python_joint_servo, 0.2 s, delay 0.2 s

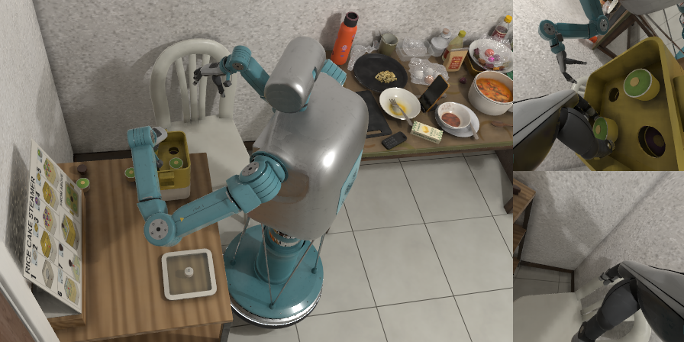R joints 29 13 -13 126 9 -108 19, 480 -201 132, 0 0 -100, 100 0 0, 96, tips 15 -12 123, 21 106 124, 4 106 125. L joints 56 46 -43 110 81 -74 -49, 488 161 155, 31 0 -95, 4 100 2, 24, tips 15 -19 124, 15 -71 126, 6 -44 63. Torso joints 292. Base. Camera -186 1049 1624, 18 -55 -81, -88 -46 12
right.servo_j([0.507, 0.226, -0.232, 2.207, 0.155, -1.878, 0.335])
right.gripper.move(0.096)
right.move_thumb(0.015, -0.012, 0.123)
right.move_index(0.021, 0.106, 0.124)
right.move_middle(0.004, 0.106, 0.125)
left.servo_j([0.977, 0.796, -0.753, 1.920, 1.413, -1.294, -0.863])
left.gripper.move(0.024)
left.move_thumb(0.015, -0.019, 0.124)
left.move_index(0.015, -0.071, 0.126)
left.move_middle(0.006, -0.044, 0.063)
torso.move(0.292)
base.move(0.000, 0.000, 0.000)

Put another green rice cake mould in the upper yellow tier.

left.servo_j([0.976, 0.797, -0.753, 1.922, 1.411, -1.293, -0.859])
left.gripper.move(0.025)
left.move_thumb(0.015, -0.018, 0.124)
left.move_index(0.015, -0.073, 0.126)
